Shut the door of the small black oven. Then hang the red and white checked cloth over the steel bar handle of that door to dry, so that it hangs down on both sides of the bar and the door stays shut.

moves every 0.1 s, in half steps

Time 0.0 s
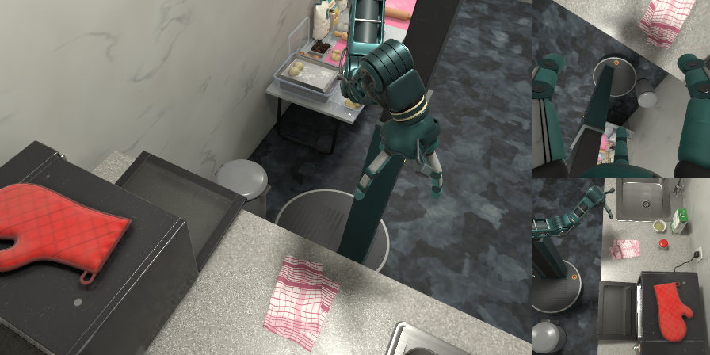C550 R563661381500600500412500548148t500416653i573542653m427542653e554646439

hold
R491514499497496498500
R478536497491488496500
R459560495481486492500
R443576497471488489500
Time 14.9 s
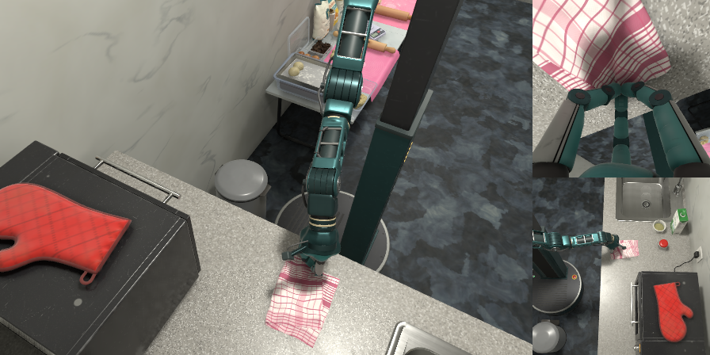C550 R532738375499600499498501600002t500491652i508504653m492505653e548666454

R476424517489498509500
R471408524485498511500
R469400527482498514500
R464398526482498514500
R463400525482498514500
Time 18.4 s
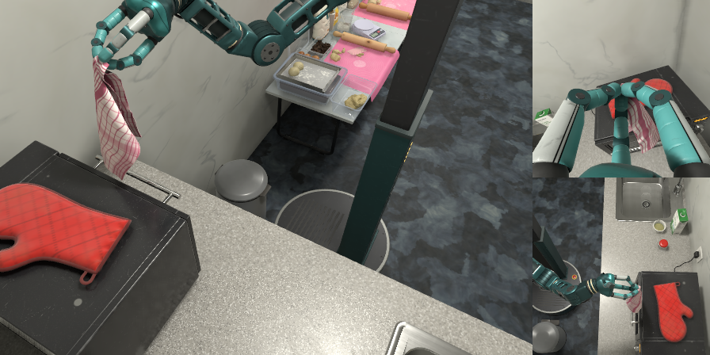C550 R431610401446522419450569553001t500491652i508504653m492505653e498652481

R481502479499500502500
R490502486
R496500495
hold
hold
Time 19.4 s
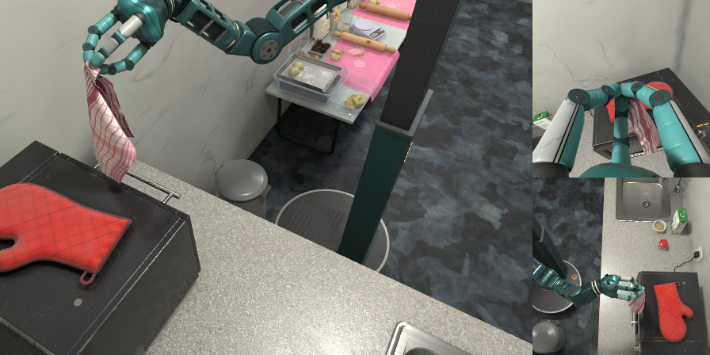C550 R429610399445522419450569552001t500491652i508504653m492505653e497650479

hold
hold
hold
hold
hold
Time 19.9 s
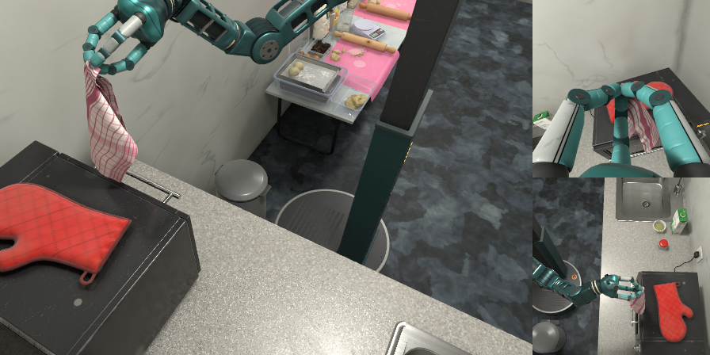C550 R429610399445522419450569552001t500491652i508504653m492505653e497650479

hold
hold
hold
hold
hold
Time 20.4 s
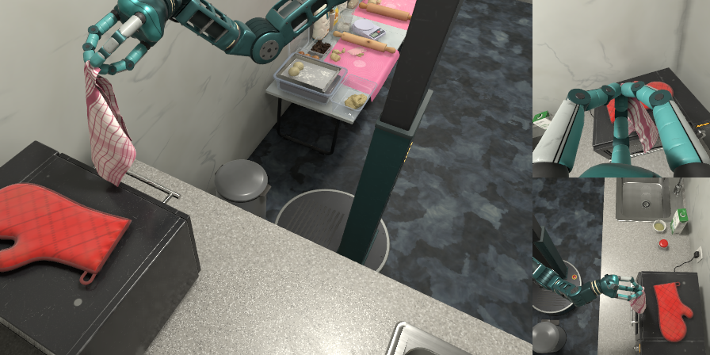C550 R429610399445522419450569552001t500491652i508504653m492505653e497650479

hold
hold
hold
hold
hold
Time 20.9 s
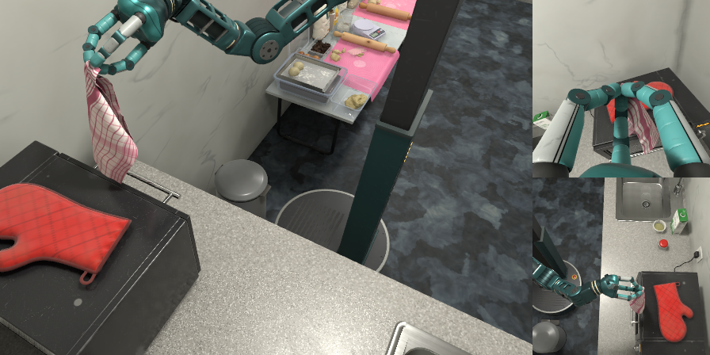C550 R429610399445522419450569552001t500491652i508504653m492505653e497650479

hold
hold
hold
hold
hold
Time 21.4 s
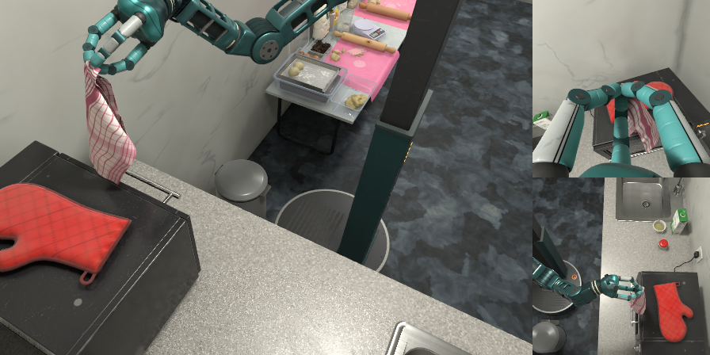C550 R429610399445522419450569552001t500491652i508504653m492505653e497650479

hold
hold
hold
hold
hold
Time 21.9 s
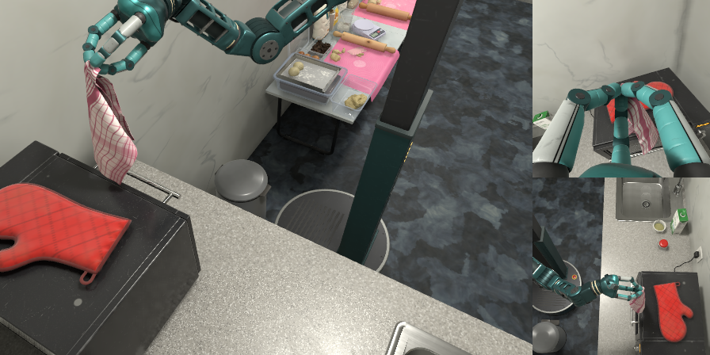C550 R429610399445522419450569552001t500491652i508504653m492505653e497650479

R503500502
R509500511
R515500520497500500500
R517502524
R517508524
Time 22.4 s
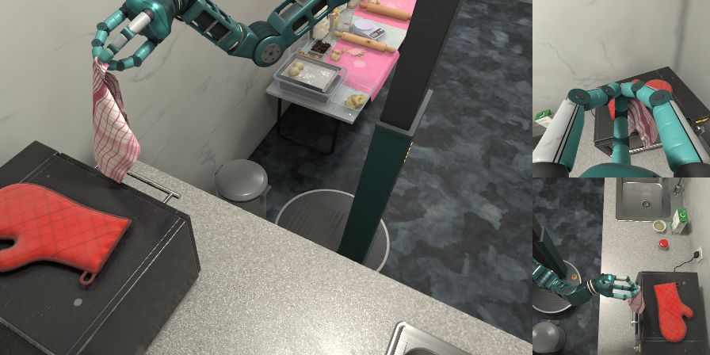C550 R432610403445521419450569552001t500491652i508504653m492505653e499653481

R514516518
R510526510
R503530502
R500534500
R498532499
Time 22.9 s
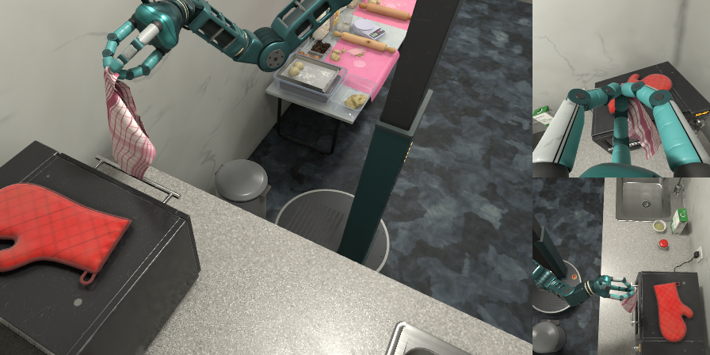C550 R433618405445521419450569552001t500491652i508504653m492504653e502659484

R500534500
R500532497
R496530492
R489526480
R483520468
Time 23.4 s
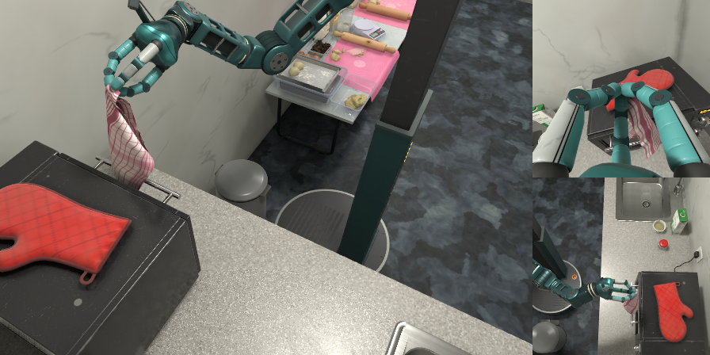C550 R432626402446521419449569551001t500491652i508504653m492504653e504661484

R479512461
R478510458
R478508458501500498500
R480508459
R479506463
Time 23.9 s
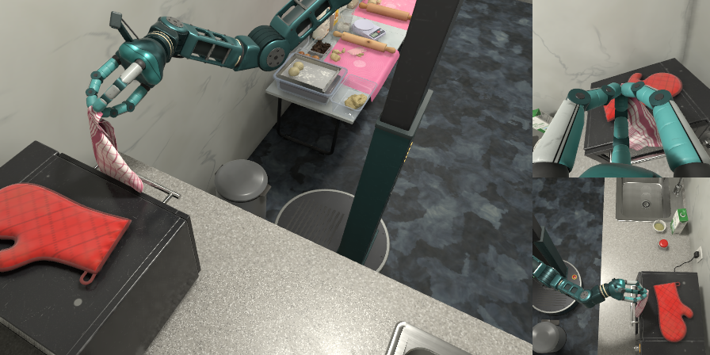C550 R426628391446522419450569552001t500491652i508504653m492504653e501654478

R482506467
R489502480
hold
hold
hold
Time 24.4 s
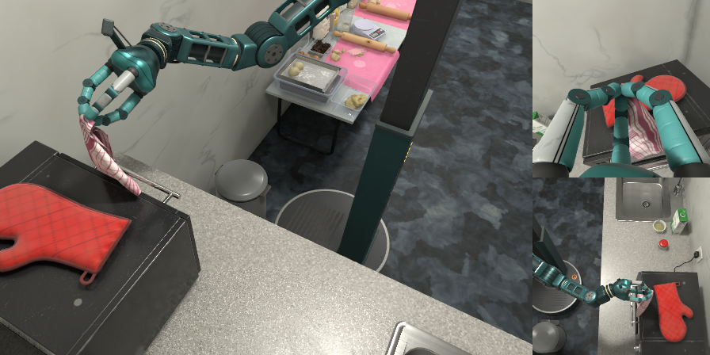C550 R424629387446522419450569552001t500491652i508504653m492504653e500650476

hold
R500500500
hold
hold
R500500500
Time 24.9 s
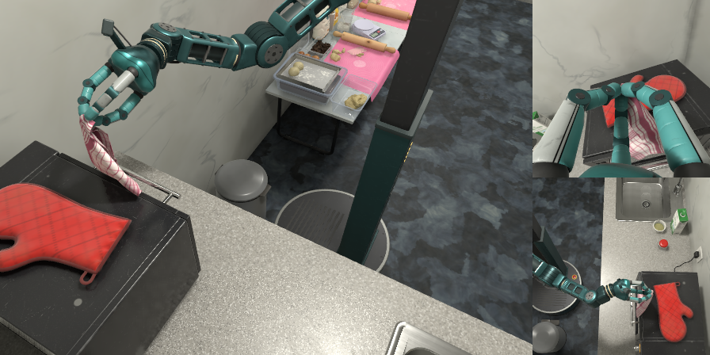C550 R424629387446522419450569552001t500491652i508504653m492504653e500650476

hold
hold
hold
hold
hold
hold
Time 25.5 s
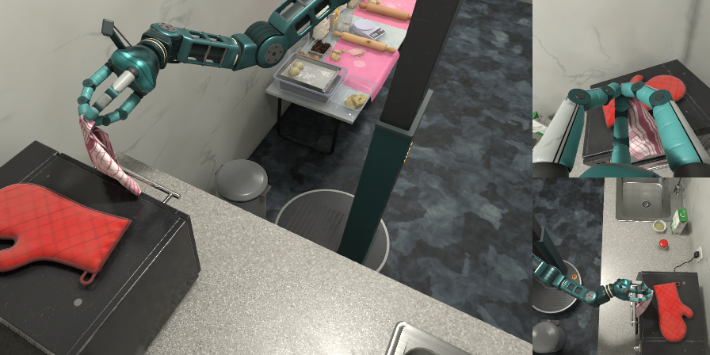C550 R424629387446522419450569552001t500491652i508504653m492504653e500650476

hold
hold
hold
hold
hold
R502512504503500500500
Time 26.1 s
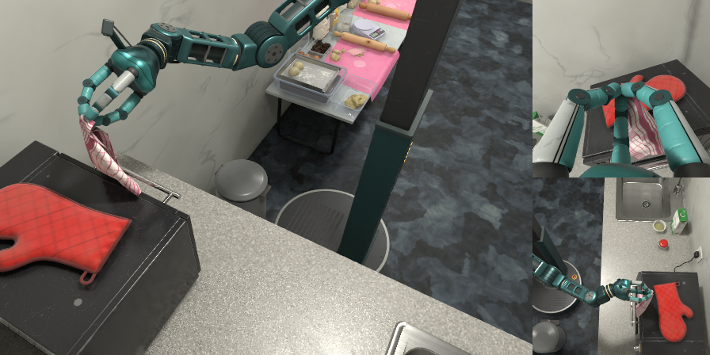C550 R424629387446522419450569552001t500491652i508504653m492504653e500650476

R504524508504500498500
R505532513504500498500
R506530516506500499500
R509532519506500499500
R512530521504500501500
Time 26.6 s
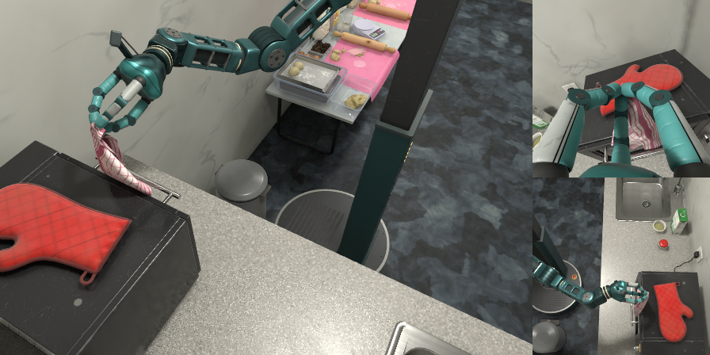C550 R425638391446526420451567555001t500491652i508504653m492504653e502655478

R512536521506500499500
R510538517506498499500
R508544513507498500500
R505548511507498500500
R504550508507500500500
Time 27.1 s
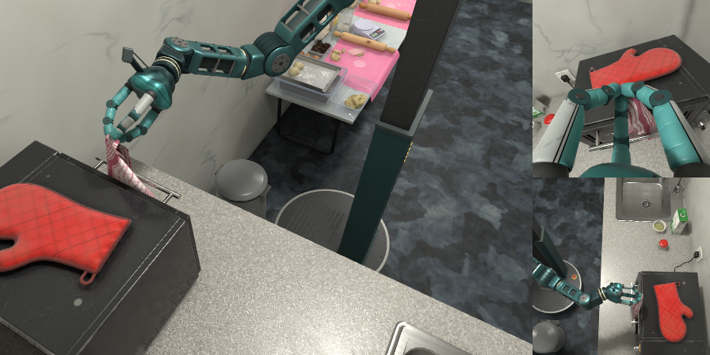C550 R428649395447531421450564559001t500491652i508504653m492504653e505661481

R504550508507500500500
R504548508507498500500
R505546511507498500500
R511544520507498500500
R515536530506498499500
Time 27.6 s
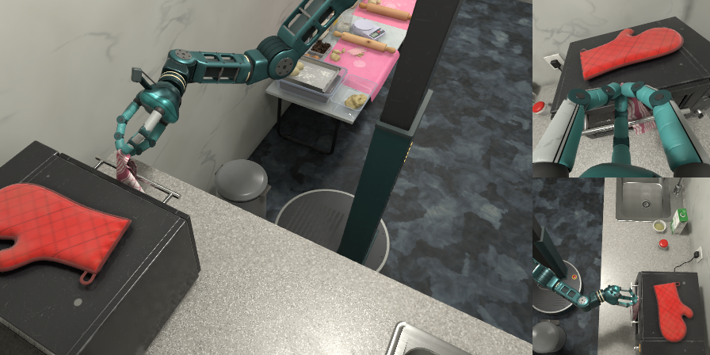C550 R430662399448536423450560562001t500491652i508504653m492504653e508665484

R525522547
R533512560503500500500
R536516567504500501500
R535526564504498501500
R531542556506498499500
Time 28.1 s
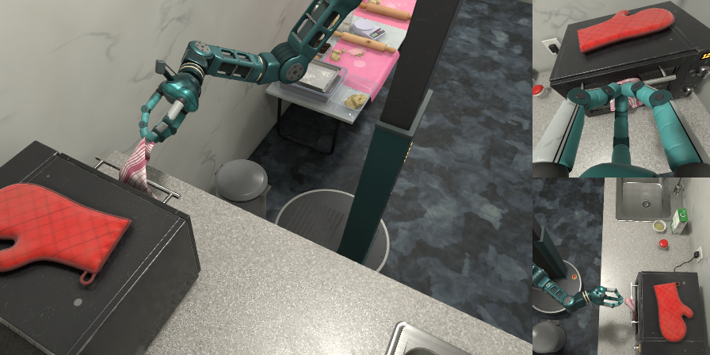C550 R439668414448539424449558564001t500491652i508504653m492504653e516675493

R525552547507498500500
R521560539509498501500
R516566533510498500500
R513572524510496500500
R507576515510496500500
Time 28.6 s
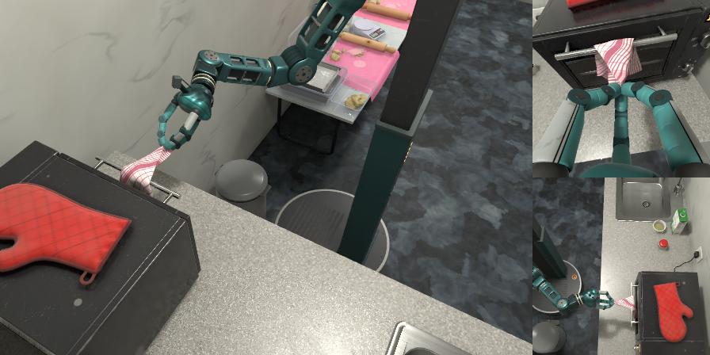C550 R444686423450545426448552567001t500491652i508504653m492505653e524681500

R500578503508498499500
R496576492508500499500
R491574481507500497500
R485568472508500496500
R481564464
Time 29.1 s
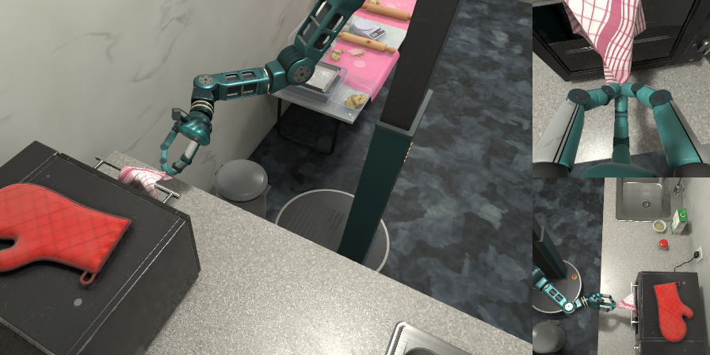C550 R441706419451551429448549570001t500491652i508504653m492505653e522680498

R477556457505500496500
R475544455
R479530461
R489518477503500500500
hold
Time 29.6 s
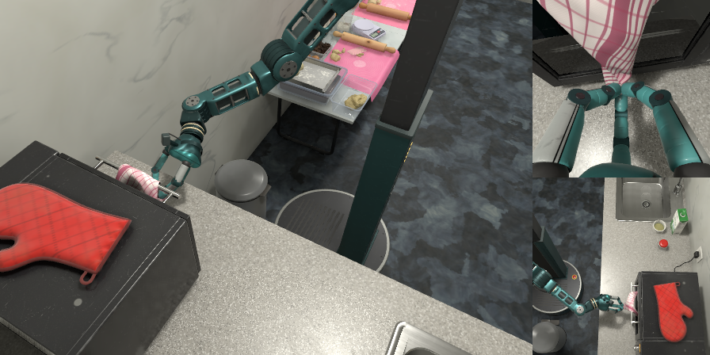C550 R436715410452553430449548571001t500491652i508504653m492505653e511671490

hold
hold
hold
hold
hold
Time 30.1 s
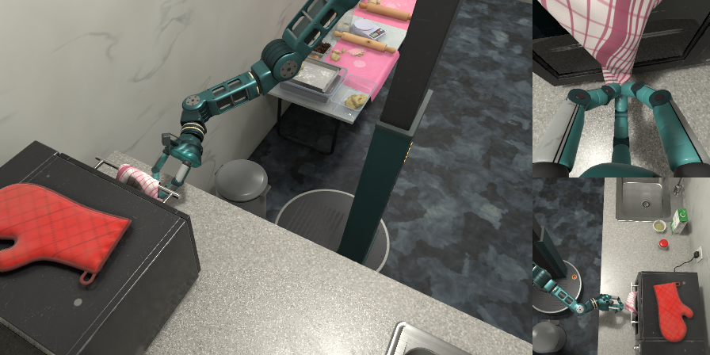C550 R436715410452553430449548571001t500491652i508504653m492505653e511671490

hold
hold
hold
hold
hold
R507478515497500500500
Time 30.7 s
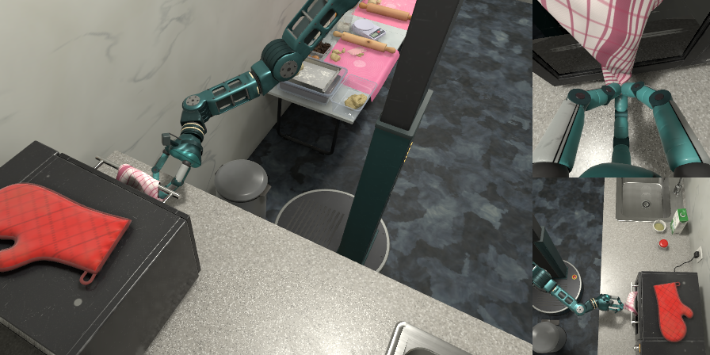C550 R437714411452553430449548571001t500491652i508504653m492505653e511671490

R517454532496500502500
R523434543493500503500
R525422545493500503500
R519410536490500503500
R511406523490500503500
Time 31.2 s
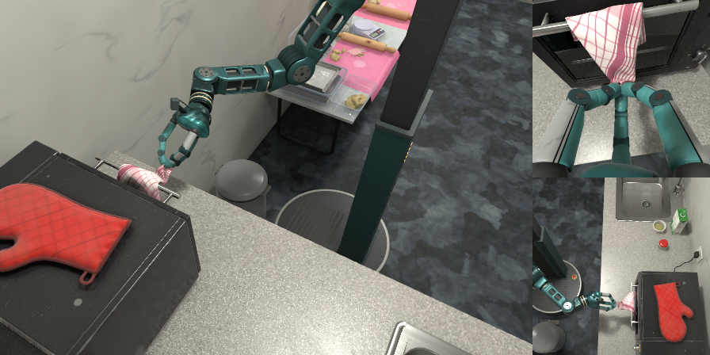C550 R442694421451547427448552568001t500491652i508504653m492505653e522680498

R504406508489502502500
R500404500489502502500
R494404491487502501500
R490406483486504500500
R485412470486504500500
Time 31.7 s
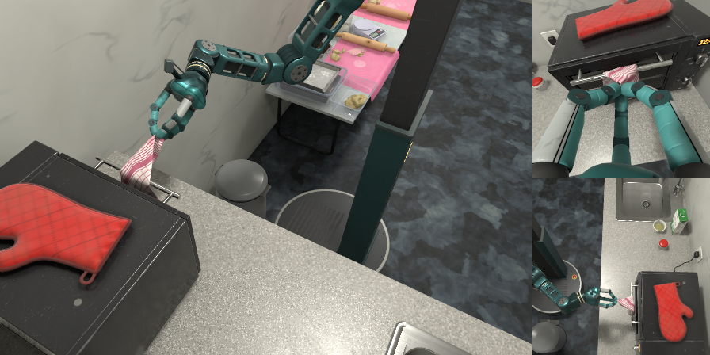C550 R441669419449539423450559563001t500491652i508504653m492504653e520679497

R480422459487502501500
R474434450490502500500
R469442444492502501500
R469462444494502501500
R471484448
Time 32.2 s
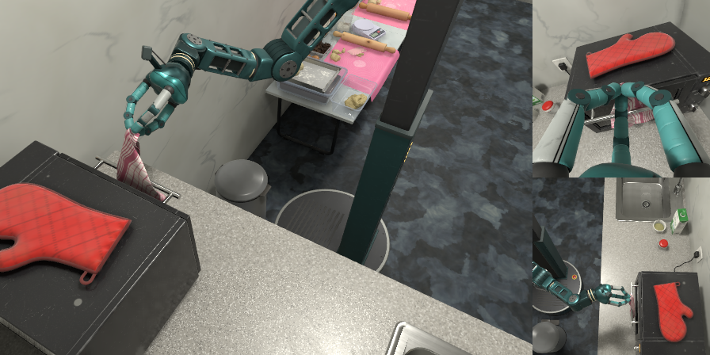C550 R433654405447533422451563560001t500491652i508504653m492504653e511670489

R478508455500500500500
R483524466502498501500
R488538479504498501500
R496542492507498500500
R506542512507500500500
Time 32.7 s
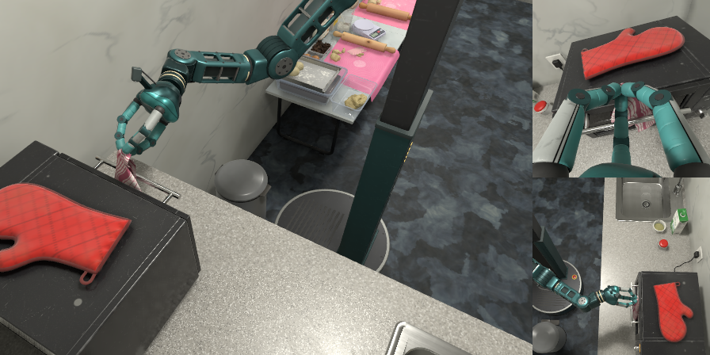C550 R430662398449536422449561561001t500491652i508504653m492504653e507665484

R517536532507500500500
R527526549
R532520559503498500500
R532528562504498501500
R530538558504498501500
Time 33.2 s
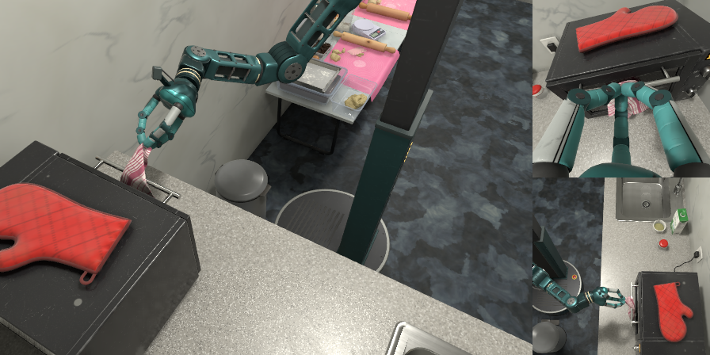C550 R437670412449539424449558564001t500491652i508504653m492504653e515674492

R525550547507498500500
R521558539508498499500
R516564529510498500500
R511568520509498501500
R506572509510498500500
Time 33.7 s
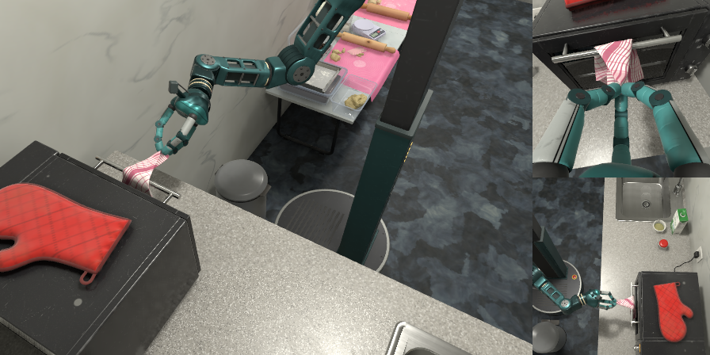C550 R442687420450545426448553567001t500491652i508504653m492505653e522680498

R500576500508498499500
R494572488507498497500
R489570477507498497500
R482564467507500497500
R477556459505500496500
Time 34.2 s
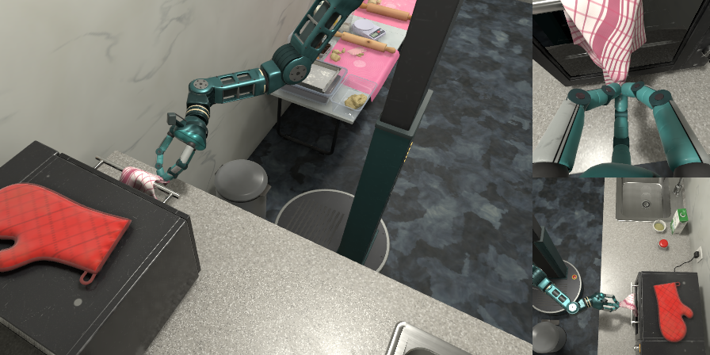C550 R439706415452550428448550569001t500491652i508504653m492505653e519678495

R477542459505500496500
R479530463
R489518477
hold
R502500501
